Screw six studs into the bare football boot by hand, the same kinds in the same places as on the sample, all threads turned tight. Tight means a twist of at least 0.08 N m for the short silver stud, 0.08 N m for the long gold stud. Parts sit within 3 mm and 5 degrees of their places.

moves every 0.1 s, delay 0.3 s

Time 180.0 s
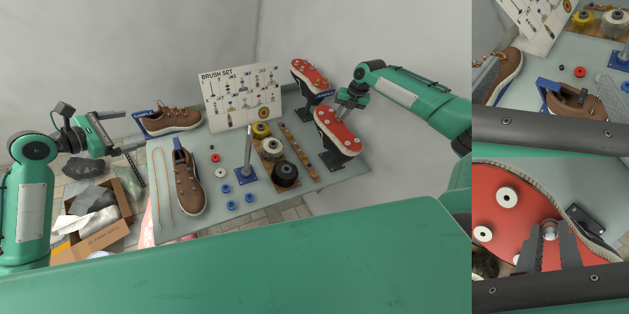C556 R612645399500600500582500443018e636574309 L421604346559545567561529426110e377633234

R499498499501562501500
R499498498501563501500
R499498498500563501500
R499498498500562501500e498501502
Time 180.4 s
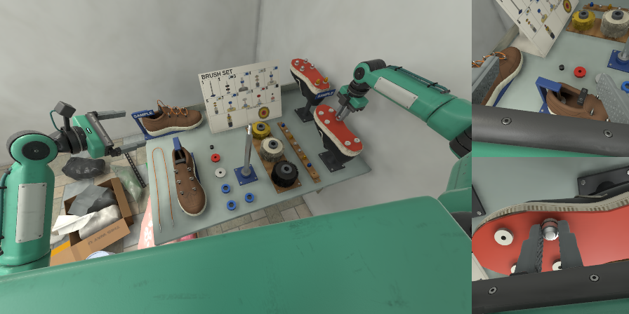C556 R612645399500600500507500400018e636575309 L421604346559545567561529426110e377633234

R499498498500562500500
R499498498500562501500
R499498498500562501500
R499498498500563501500
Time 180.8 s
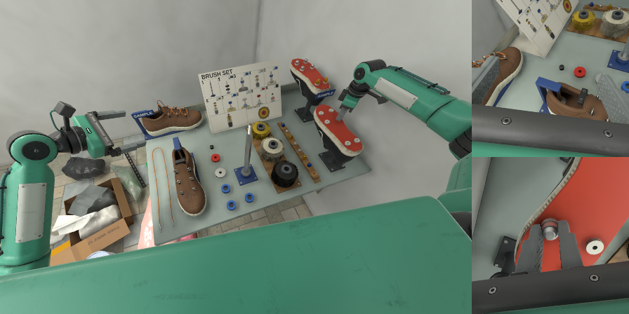C556 R612645399500600500427500432018e635576309 L421604346559545567561529426110e377633234

R499498498500563501500e497502504
R499498498500562501500
R499498498500562501500
R499499498500563501500
